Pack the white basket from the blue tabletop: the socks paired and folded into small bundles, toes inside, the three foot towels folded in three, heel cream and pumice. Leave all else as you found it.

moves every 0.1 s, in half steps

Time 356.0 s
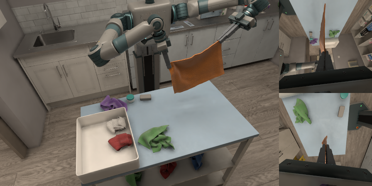C541 R534644472527596499501501600004e438616468 L603618487424556468539500408003e674588590

R460502545501478521500e498446501 L483576563494512519500
R466504543501480521500e500452500 L482576559493510517500
R470508542500480519500e504456501 L481578557493510517500
R472514541498482520500e511458501 L482578554493508517500
R473520540497482518500e509464501 L484580552495508516500
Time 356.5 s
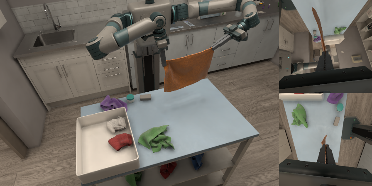C541 R527646480513599501487501599004e438605469 L600635498415544471532500405003e677601600

R473524540497482518500e511470501 L483582550496508514500
R475530538497482516500 L482584548496508514500
R477534537497484516500 L482584546496508512500
R482536535498486513500e518494498 L483580544497508511500
R487526525499490509500 L485558532498506507500
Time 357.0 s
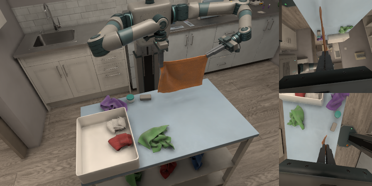C541 R523653488502600500475500597004e441602469 L597652508410535474527500404003e678610606

hold
R494504506
R495500504
hold
hold
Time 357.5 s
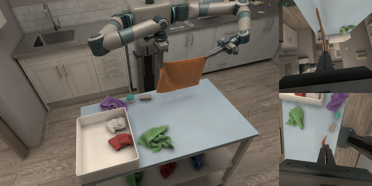C541 R523654489501600500474500597004e441601469 L596654509409534475527500404003e678611606

hold
hold
hold
hold
hold
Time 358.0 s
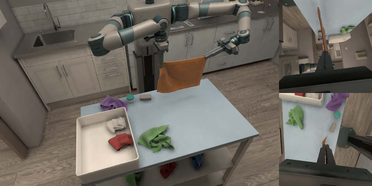C541 R523654489500600500474500597004e441601469 L596654509409534475527500404003e678611606

hold
hold
hold
hold
hold
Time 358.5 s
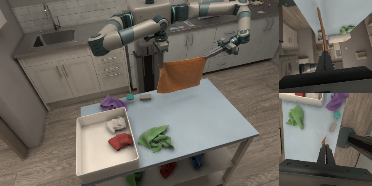C541 R523654489500600500474500597004e441601469 L596654509409534475527500404003e678611606

hold
hold
hold
hold
hold
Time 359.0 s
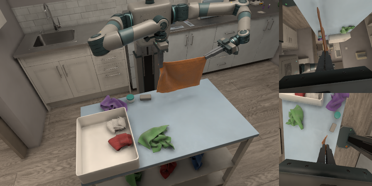C541 R523654489500600500474500597004e441601469 L596654509409534475527500404003e678611606

hold
hold
hold
hold
hold
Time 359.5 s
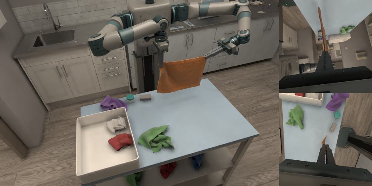C541 R523654489500600500474500597004e441601469 L596654509409534475527500404003e678611606

hold
hold
hold
hold
hold
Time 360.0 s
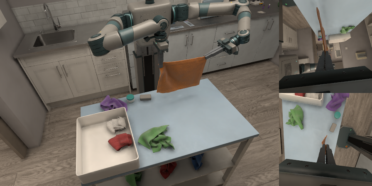C541 R523654489500600500474500597004e441601469 L596654509409534475527500404003e678611606

hold
hold
hold
hold
hold
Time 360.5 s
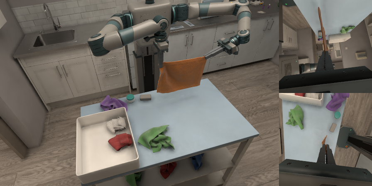C541 R523654489500600500474500597004e441601469 L596654509409534475527500404003e678611606

hold
R495520510 L495520510
R492540520501500502500 L493540517500502500500
R492558522 L494556521
R494560515 L494558515
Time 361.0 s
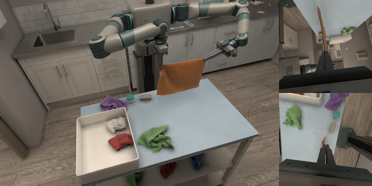C541 R522661491500600500474500597004e442604468 L596661511409534476526500403003e678613606

R497558505 L497558503499502498500
R500556494 L499558492
R503554482 L503554482e497526467
R504552473 L506552473e497530461
R506552466 L508552468e496536457
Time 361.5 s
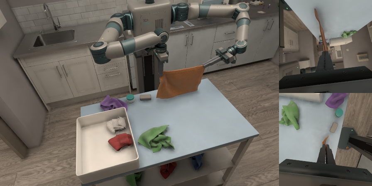C541 R523673488499600500474499597004e441612468 L597673508409535476525500403003e678617602

R506552462 L509552463e494542458
R509550457502500499500 L509550457e493542454
R509550453503500501500 L509550453e491546453
R513552449504500501500 L511552450e488552451
R513552445504500501500 L511552446e485558448
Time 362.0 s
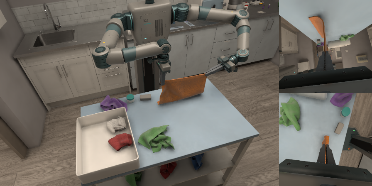C541 R526684479499600503474497596004e442619468 L599684499409534476525500403003e676626593

R515550442506500500500 L515550442e481564449
R513550443507500502500 L514548441e478568453
R514548441507500502500 L514548441e474570448
R514548441507500502500 L514548441e471572451
R513548443 L513548443e468568448
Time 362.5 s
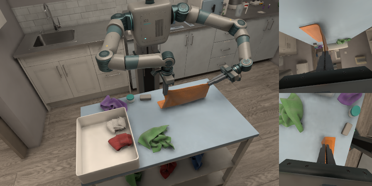C541 R529694466497600509474491596004e445625468 L603694486409534477525500403003e672639583

R513548445504500501500 L513548445e465568451
R512546448504500501500 L513546449e464560449
R511546450504500501500 L511546450e461560452
R511544452504500501500 L511544452499498498500e460556450
R511544452504500501500 L509544453
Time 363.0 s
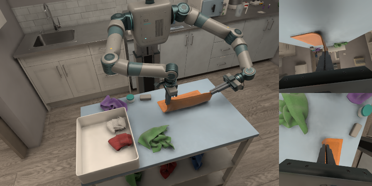C541 R532704455496599513474487596004e451630469 L606704475409534476525500403003e665652573

R509544453 L509542453
R510544454504500501500 L510544454
R510542454 L510542454e452540438
R512540454504500501500 L510542454501500496500
R510540454 L510542454
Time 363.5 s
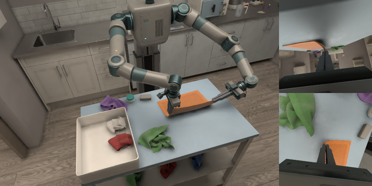C541 R534713445495599516474483595004e459634469 L608713465410535476526500403003e656660563

R511540456504500501500 L510540454
R509540457 L511540456
R509540457503500501500 L509540457501500496500
R509538457503500501500 L509540459
R508536461503500501500 L508534461501500496500
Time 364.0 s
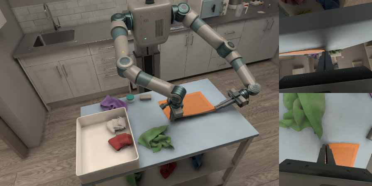C541 R537722436495598519475480595004e470638471 L611722456410537476526500403003e645663548

R506526473 L504524473
R502514487500500500500
hold
hold
hold
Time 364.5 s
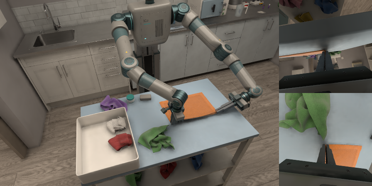C541 R538725433494598520475479594004e476640473 L612725453410537476526500403003e636663538

hold
hold
hold
R496496501
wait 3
R498498501500500500509 L495496504500500500510
R500496500500500500522 L493496504500500500523
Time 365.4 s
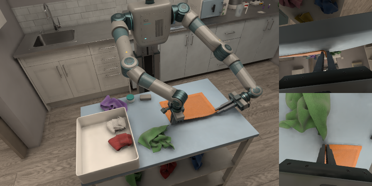C541 R538725433494598520475479595021e476640473 L612725453410537476526500403025e636663538

L493494504
R500492500 L495488504501500497500
R501476497497500499500 L496472501502500493500
R500454494495500497504 L497450497504500488504
R501434491491500497500 L498430494504500482500
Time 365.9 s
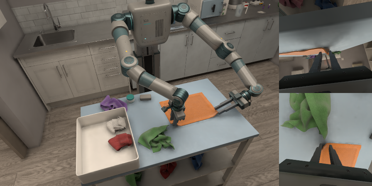C541 R538720432495598518475481595030e476638472 L612721452412541477526500403030e641661541

R499422492488500496500 L498420494507500477500
R500428494488498496500 L499426496506500475500e551438521
R497438497491498497503 L498440501505502477503e537442511
R497450499493496498500 L497452503505504477500
R497454499493494498500 L496458506504506480500
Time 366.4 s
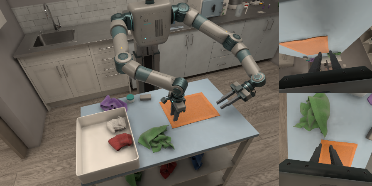C541 R538708430497599511473489596033e469630470 L612708451420557480525500403033e652650547

R499458498493490498500 L496458508504510480500
R500458500493486498503 L495460510504514480503
R499460503495482497500 L494462513504516480500
R498460501495480497500 L494464513504520480500
R498462501495478497500 L493466517504522480500
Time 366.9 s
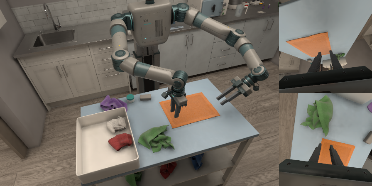C541 R539699430497600506462493592036e467626468 L611701453427568489514500401036e654641545

R498464501495476497503 L491468518502524480503
R498468501495474497500 L492470522502526480500
R498470501495472497500 L491472524502530480500
R498472501497468497500 L490474527501532483500
R498474501497466497503 L488476527501534483503
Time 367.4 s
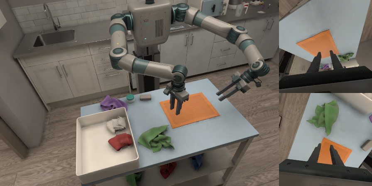C541 R539693430498600502445497583042e464622468 L610695457436577504494500400042e653634541

R498478501497464497500 L487480532499536484500
R499480503497462497500 L488480534497540484500
R499482503497460499500 L487484538497542484500
R499484503499458498503 L486486540497544484503e484476478
R499488503499454498500 L483490544495546485500e487478481
